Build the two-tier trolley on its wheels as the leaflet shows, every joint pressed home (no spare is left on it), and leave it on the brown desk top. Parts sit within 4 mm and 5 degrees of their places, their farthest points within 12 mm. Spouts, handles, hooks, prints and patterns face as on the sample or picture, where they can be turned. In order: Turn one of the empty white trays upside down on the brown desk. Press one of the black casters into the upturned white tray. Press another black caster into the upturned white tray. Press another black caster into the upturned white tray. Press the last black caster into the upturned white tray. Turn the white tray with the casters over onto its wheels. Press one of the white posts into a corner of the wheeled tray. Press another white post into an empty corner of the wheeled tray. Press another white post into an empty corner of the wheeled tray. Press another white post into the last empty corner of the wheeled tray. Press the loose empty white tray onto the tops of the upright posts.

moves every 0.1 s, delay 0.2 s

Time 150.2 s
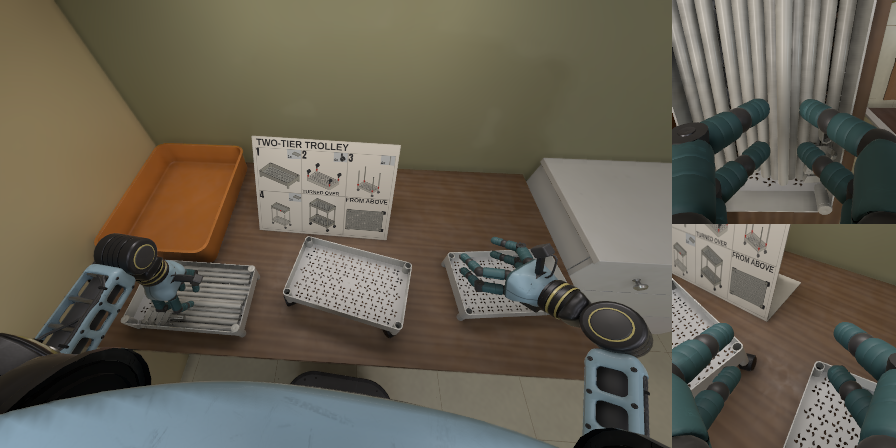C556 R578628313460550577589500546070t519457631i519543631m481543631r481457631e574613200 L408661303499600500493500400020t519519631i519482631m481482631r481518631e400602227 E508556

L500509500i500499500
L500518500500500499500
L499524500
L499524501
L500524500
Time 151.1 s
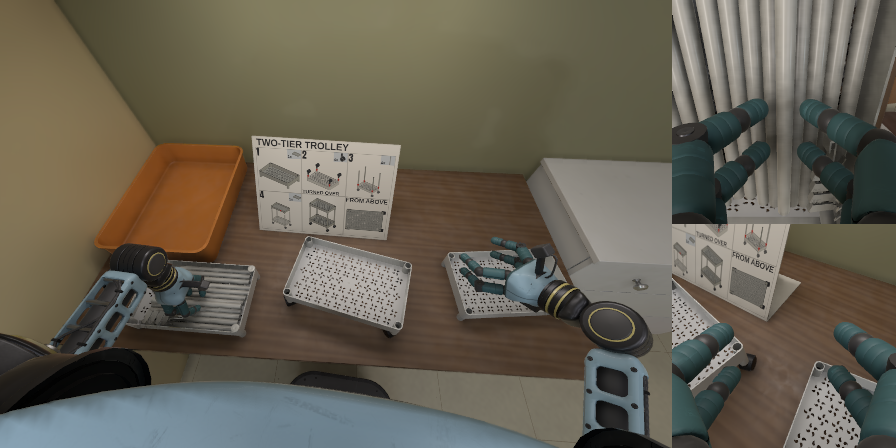C556 R578628313460550577589500546070t519457631i519543631m481543631r481457631e574613200 L408672303500600499493499400021t519519631i519481631m481482631r481518631e402604229 E508556

hold
hold
hold
Li500504500m500505500r500496500
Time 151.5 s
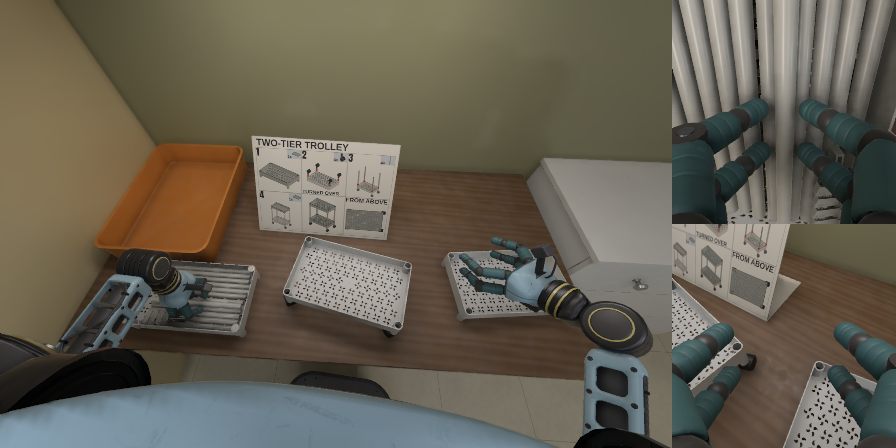C556 R578628313460550577589500546070t519457631i519543631m481543631r481457631e573613200 L408676304500600500493500400020t519518631i519481631m481482631r481518631e403605229 E508556

hold
L500500500i500505500m500499500r500502500
Lt500498500i500503499m500504499r500497499
Lt500493498i500509496m500509496r500491497
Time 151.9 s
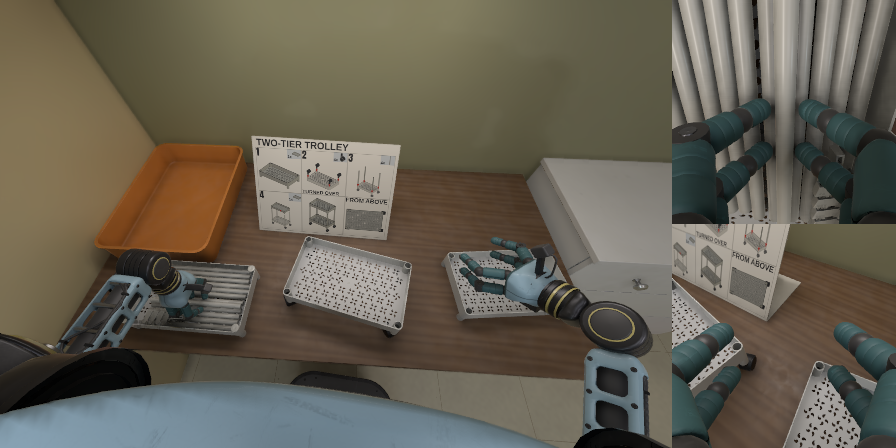C556 R578628313460550577589500546070t519457631i519543631m481543631r481457631e573613200 L408676304500600500493500400018t519518631i519484631m481484631r481516631e403605229 E508556

R500499499 Lt500495498i500506497m500508497r500492498
Lt500496499i500506498m500507498r500493498
Lt500496499i500506498m500507498r500492498
L500498499t500495499i500508498m500509497r500491497
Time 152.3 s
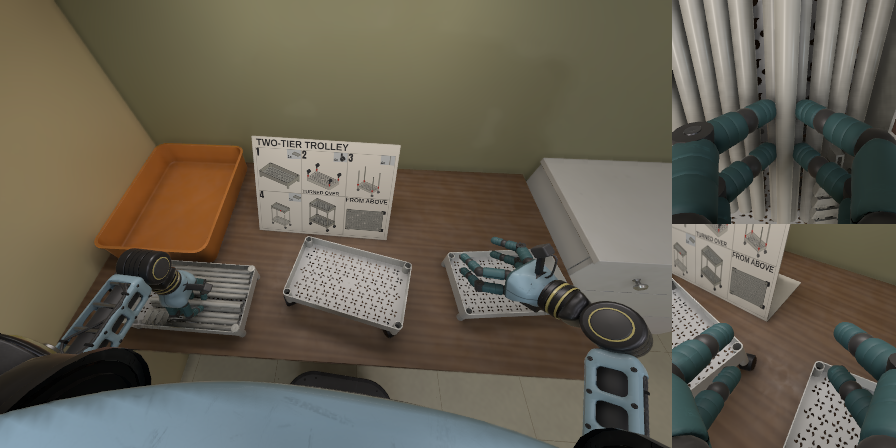C556 R578628313460550577589500546070t519457631i519543631m481543631r481457631e573613200 L408676304500600500493500400011t519515630i519488630m481487630r481514630e403605229 E508556

L500494499500500501500t500494498i500509497m500510496r500489496
L499491500500500503500i500510496m500511495r500488495
L497490500501500507500t500493497i500511495m500513495r500487495
L490492500501500509500t500492497i500512494m500514494r500486494
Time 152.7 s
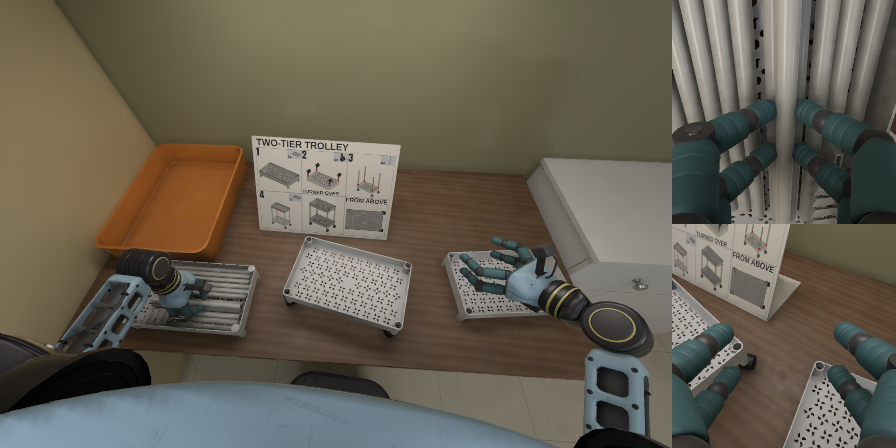C556 R578627313460550577589500546070t519457631i519543631m481543631r481457631e573613200 L408675304500600500493500400010t519514630i519488630m481488630r481514630e403604229 E508556

L478494501501500509500i500514494m500515494r500485494
L468496502500500506500t500491496i500515493m500516492r500483492
L463498502
L466499502
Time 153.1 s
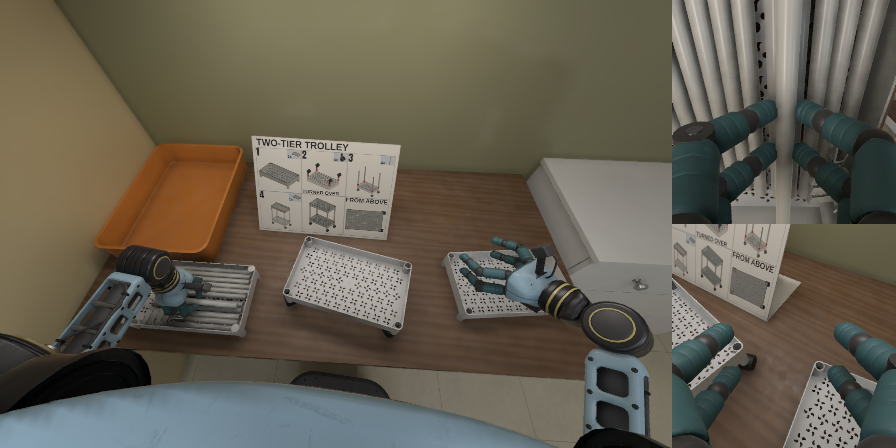C556 R578627313460550577589500546070t519457631i519543631m481543631r481457631e573613200 L405672304491600501493500400009t519514630i519489629m481488630r481513630e401603229 E508556

L473501501
L482503501500500501500t500495499i500508497m500508497r500491497
L491504500500500502500t500500501i500499500m500500501r500500501
L497503500501500503500t500501500m500499500r500501500
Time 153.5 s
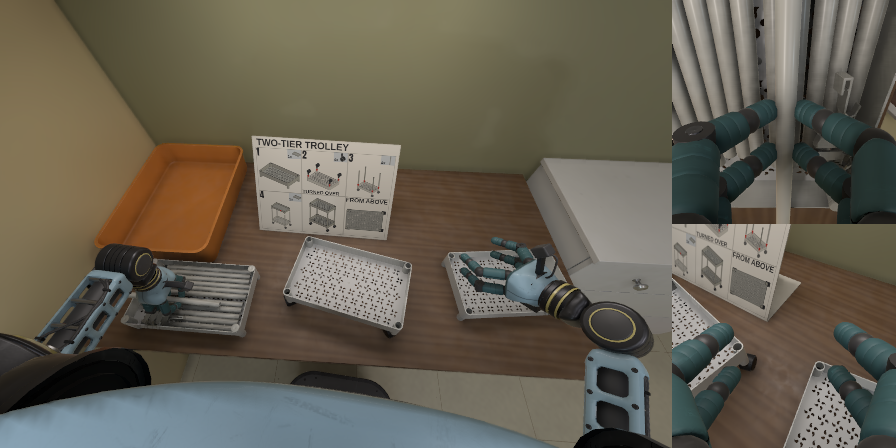C556 R578627313460550577589500546070t519457631i519543631m481543631r481457631e574613200 L395672304489599501493500400009t519514630i519489629m481488630r481513630e399601229 E508556

L500503500501500502500
hold
hold
hold
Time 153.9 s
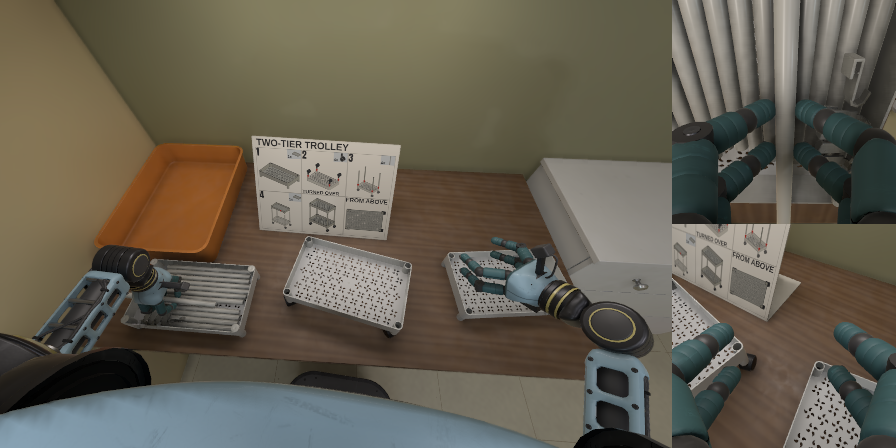C556 R578627313460550577589500546070t519457631i519543631m481543631r481457631e573613200 L391673305487599501493500400012t519515630i519486630m481486630r481515630e399601230 E508556

L501500499t500501500m500501500
Lt500496499i500508497m500508497r500492497
Lt500491497i500515494m500515494r500485494
Lt500489496i500516493m500517492r500482493
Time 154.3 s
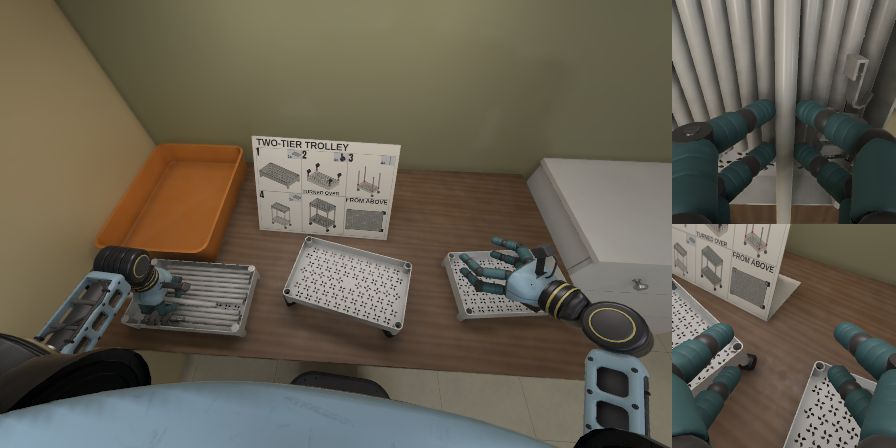C556 R578627313460550577589500546070t519457631i519543631m481543631r481457631e574613200 L391674305487599501493500400013t519516630i519487630m481486630r481515630e399601230 E508556

Lm500516493
hold
L500499499
L500494499t500491497
L500488500
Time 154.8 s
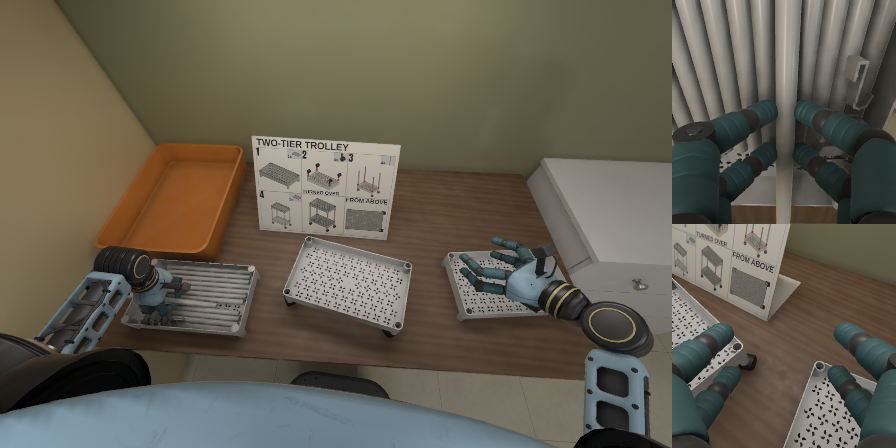C556 R578627313460550577589500546070t519457631i519543631m481543631r481457631e574613200 L391674305487599501493500400009t519514630i519489629m481488630r481513630e399601230 E508556

L500480500
L500474500
L500472499
L501473499
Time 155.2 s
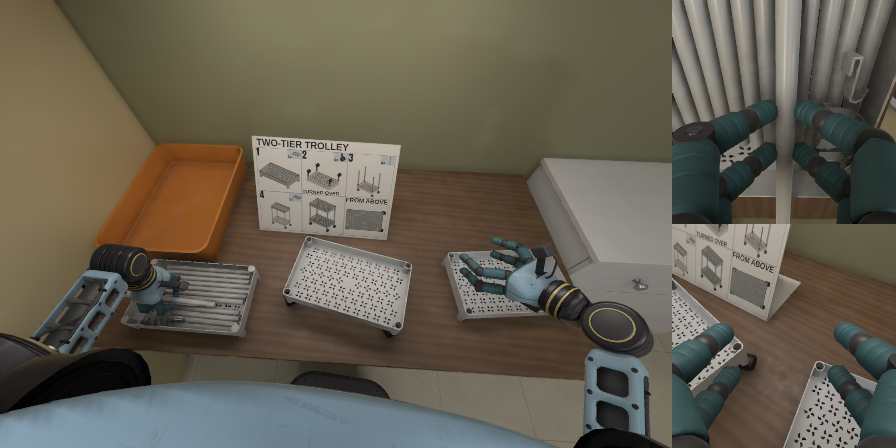C556 R578627313460550577589500546070t519457631i519543631m481543631r481457631e574613200 L391672305487599501493501400009t519514630i519489629m481488630r481513630e398600229 E508556

L500481499
L500490499
hold
hold
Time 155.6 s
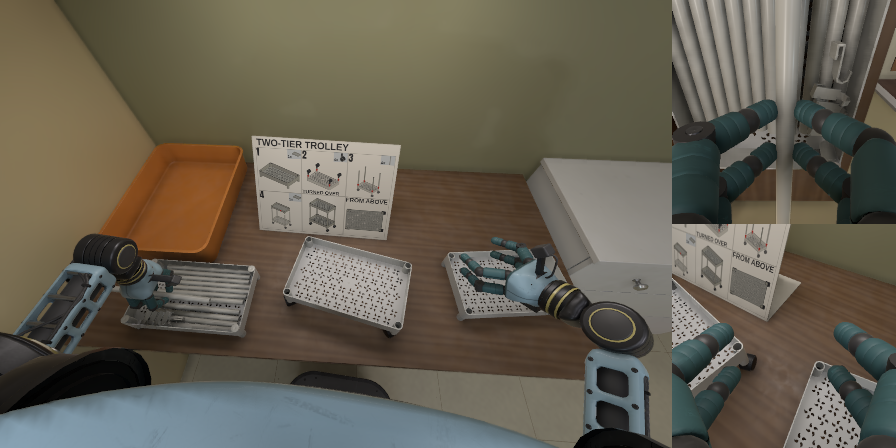C556 R578627313460550577589500546070t519457631i519543631m481543631r481457631e574613200 L391662305487599502493501400009t519514630i519489629m481488630r481513630e396599228 E508556

hold
L503488501
L508478503502499499500
L523474510508497498500
L539480516513495497500
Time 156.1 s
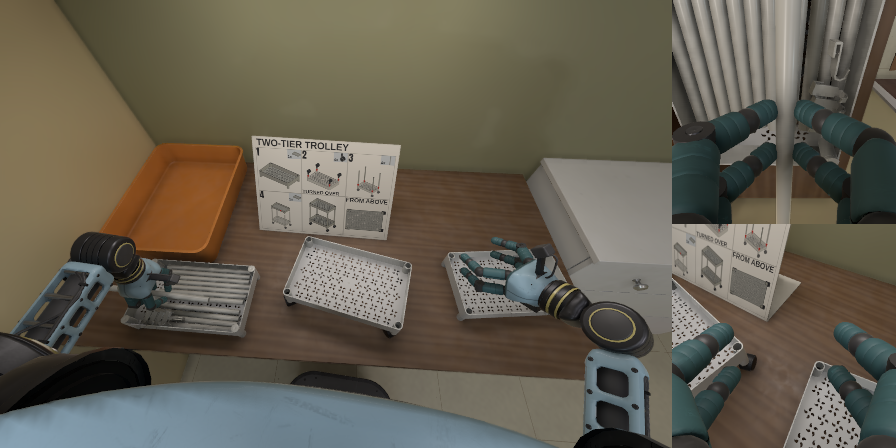C556 R578627313460550577589500546070t519457631i519543631m481543631r481457631e574613200 L391661305487599501493500400009t519514630i519489629m481488630r481513630e396598228 E508556

L553487522518494496500
L561492525520493494500
L563494526521493494500e530522496
L563495527521493494500
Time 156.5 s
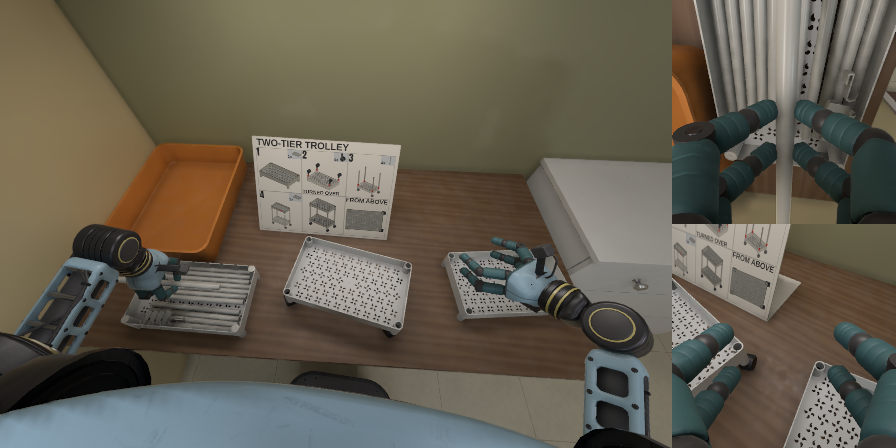C556 R578627313461550577589499546070t519457631i519543631m481543631r481457631e574613200 L402654310489599513498513401009t519514630i519489629m481488630r481513630e399601227 E508556

L564495526521493493500
L564495526521494492500
L565494523519495491500
L566493522518496491500
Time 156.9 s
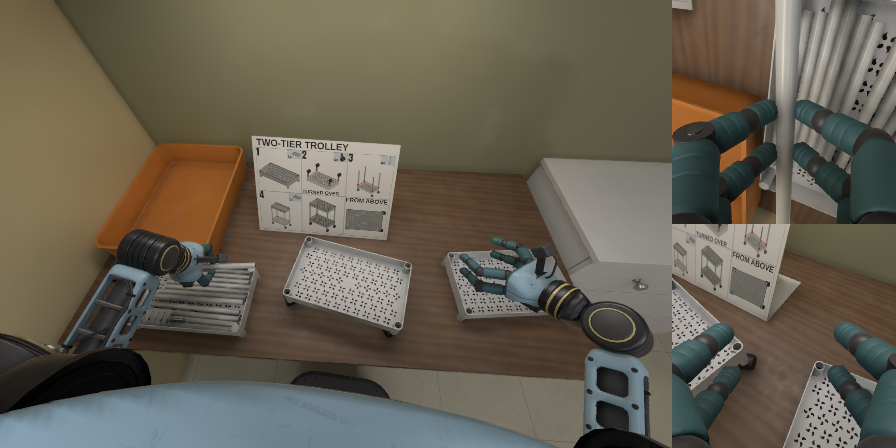C556 R578628313461550577589500546070t519457631i519543631m481543631r481457631e573613200 L422652319493594535507535407009t519514630i519489629m481488630r481513630e409608226 E508556

L566492519517497490500
L566491518516498488500
L566490515515500487500
L566489513513502486500
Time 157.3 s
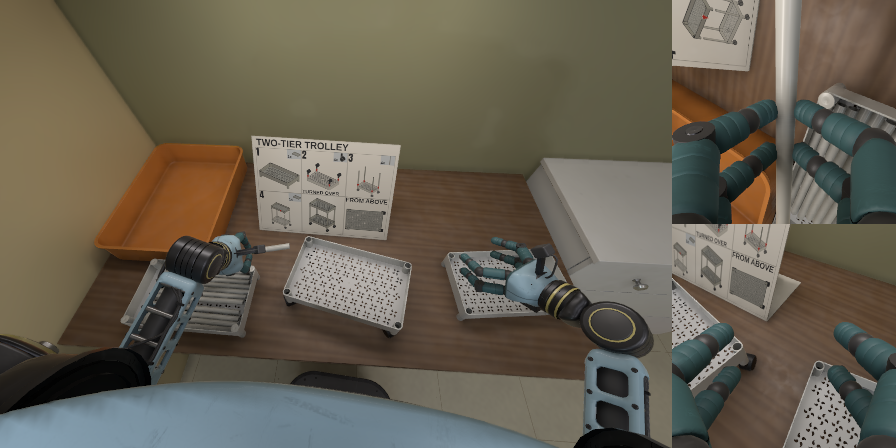C556 R578628313461550577589500546070t519457631i519543631m481543631r481457631e573613200 L444650327499585553517552417009t519514630i519489629m481488630r481513630e420614227 E508556

L566488510512503486500
L566486509511505485500
L566486507510506484500
L566485505508507483500
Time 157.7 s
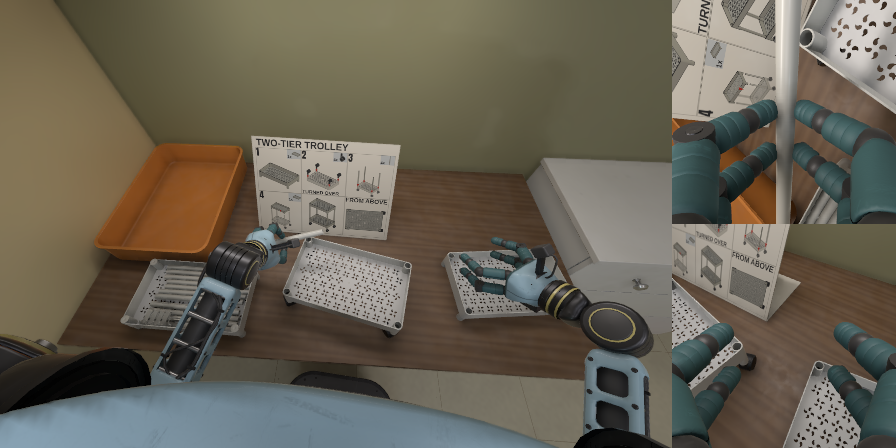C556 R578628313460550577589500546070t519457631i519543631m481543631r481457631e573613200 L463646332509576564524561425009t519514630i519489629m481488630r481513630e431617227 E508556

L567485503507508482500
L566485502506509481500
L566485500504510480500
L564484499502511480500
